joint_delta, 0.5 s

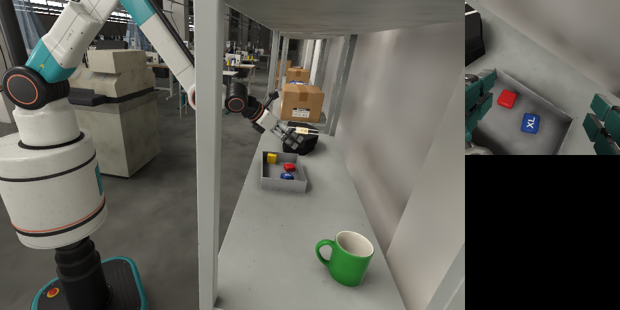R joints 33 43 143 24 39 150, 747 -389 184, 79 -21 -57, -26 -97 0, 117. Torso joints 178. Camera 121 -980 491, 50 76 -42, 85 -53 4

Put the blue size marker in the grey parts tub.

R500496499502496498503
